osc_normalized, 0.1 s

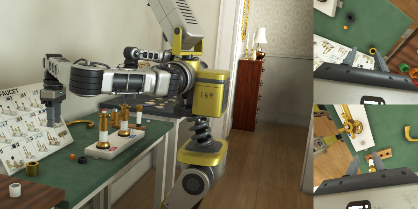R 367 -201 204, 0 0 -100, 99 -11 0, 41. L 425 312 181, 0 0 -100, -25 97 0, 51. Base. Camera -290 1269 502, 32 -92 -20, -94 -34 6

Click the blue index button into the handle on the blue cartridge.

[0.003, -0.170, -0.031, 0.010, -0.003, -0.017, 0.26, 0.000, 0.000, 0.000, 0.000, 0.000, 0.000, 0.06, 0.000, 0.000, 0.000]
